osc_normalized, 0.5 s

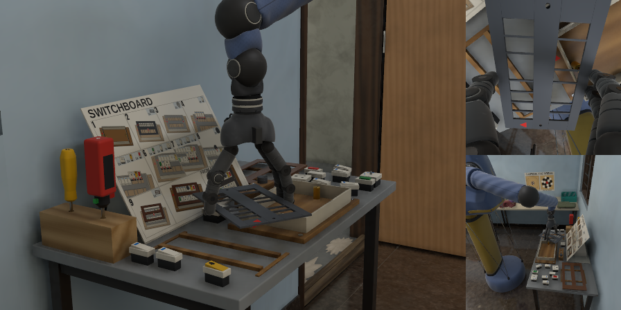R 682 -97 84, 0 0 -100, -61 -79 0, 147, tips 0 -85 178, 15 84 179, -15 84 179. Camera 137 995 467, 46 -86 -23, -88 -47 -2

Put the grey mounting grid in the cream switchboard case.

[-0.128, -0.630, 0.167, -0.007, 0.008, -0.938, -0.73, 0.000, 0.000, 0.000, 0.000, 0.000, 0.000, 0.000, 0.000, 0.000]
